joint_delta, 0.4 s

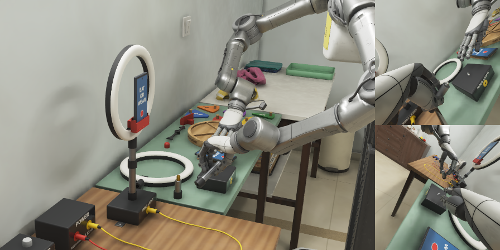R joints 64 18 -98 88 -142 23 -146, 409 150 847, 2 11 -99, 22 97 12, 40, tips 30 105 101, 29 155 105, 5 165 111, -19 157 105. L joints -22 67 -29 111 10 -3 36, 415 416 892, 26 -14 -96, -84 45 -29, 13, tips 17 -38 134, 24 -68 135, 6 -66 135, -11 -62 131. Torso joints 892. Base. Camera 173 1708 1490, 23 -91 -33, -97 -26 4

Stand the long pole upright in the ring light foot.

R492507519521485528509499t500500500i500500500m500499501r500500500 L491514494516587558577487t499481493i499512496m500506497r500500500 B500500500
